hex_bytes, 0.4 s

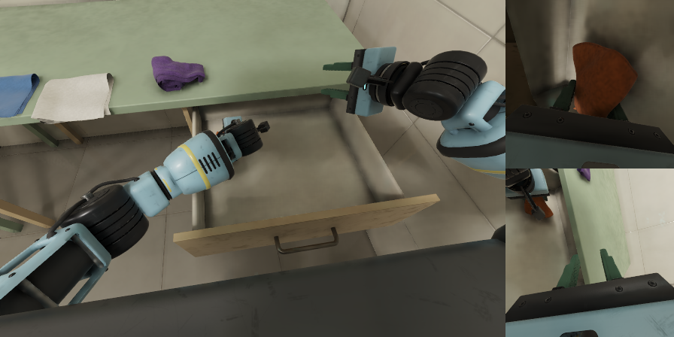R 169 286 410, -48 46 75, -7 -87 49, 39. L -83 525 450, -31 71 63, 11 68 -72, 49. Base. Head -8 58. Camera 1177, 0 85 53, 100 0 0

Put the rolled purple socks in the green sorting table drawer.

800800800800800800A5B7E481577880981880D86D800800800800800
